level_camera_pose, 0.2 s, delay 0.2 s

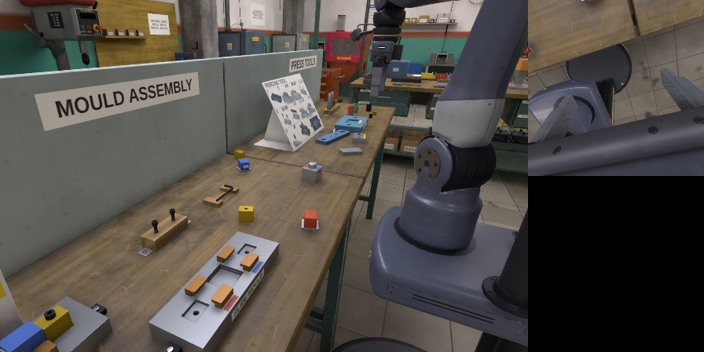R 314 124 873, 0 100 0, 44 0 90, 110. Base. Camera 423, 0 41 91, 100 -1 0
R579531468500600500544500590110 B500500500

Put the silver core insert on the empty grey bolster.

R577533469500600500544500590070
